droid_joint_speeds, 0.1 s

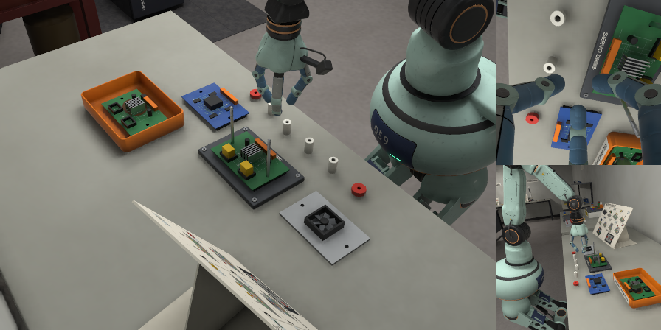R joints 8 -1 130 2 41 -1, 317 -45 115, 1 0 -100, 99 -15 1, 31, tips 0 -24 146, 21 12 146, -20 12 146. Torso joints 212. Base. Camera 751 629 732, -34 -63 -70, -88 48 0

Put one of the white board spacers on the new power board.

[0.24, 0.12, 0.37, 0.10, -0.44, -1.93, 0.78, 0.000, 0.000, 0.000, 0.000, 0.000, 0.000, 0.000, 0.000, 0.000, 0.000, 0.000, 0.000, 0.00]
